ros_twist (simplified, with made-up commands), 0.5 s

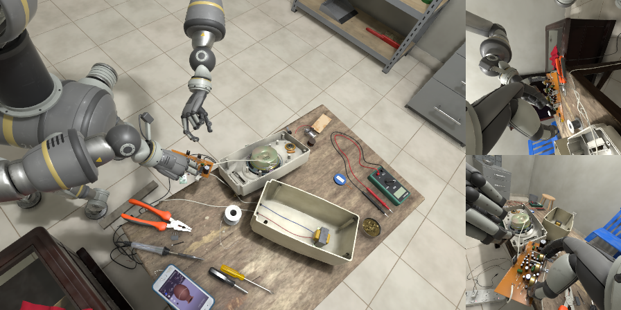R 567 -201 135, 8 34 -94, 98 -21 1, 59, tips 12 5 105, 21 77 105, 5 75 106, -8 36 48, -18 34 43. L 606 -104 164, 57 -52 -64, 63 77 -6, 40, tips 12 -13 104, 20 -65 106, 6 -65 105, -8 -34 55, -18 -33 50. Camera 669 -588 853, 4 53 -85, 98 13 12

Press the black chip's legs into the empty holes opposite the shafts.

right_twist: {linear: {x: 0.000, y: 0.000, z: 0.000}, angular: {x: 0.00, y: 0.00, z: 0.00}}
right_gripper: {position: 0.044}
right_thumb: {thumb_x: 0.000, thumb_y: 0.000, thumb_z: 0.000}
right_index: {index_x: 0.000, index_y: 0.000, index_z: 0.000}
right_middle: {middle_x: 0.000, middle_y: 0.000, middle_z: 0.000}
right_ring: {ring_x: 0.000, ring_y: 0.000, ring_z: 0.000}
right_little: {little_x: 0.000, little_y: 0.000, little_z: 0.000}
left_twist: {linear: {x: -0.004, y: -0.018, z: 0.006}, angular: {x: 0.03, y: 0.60, z: 0.36}}
left_gripper: {position: 0.040}
left_thumb: {thumb_x: 0.000, thumb_y: 0.000, thumb_z: 0.000}
left_index: {index_x: 0.000, index_y: 0.000, index_z: 0.000}
left_middle: {middle_x: 0.000, middle_y: 0.000, middle_z: 0.000}
left_ring: {ring_x: 0.000, ring_y: 0.000, ring_z: 0.000}
left_little: {little_x: 0.000, little_y: 0.000, little_z: 0.000}
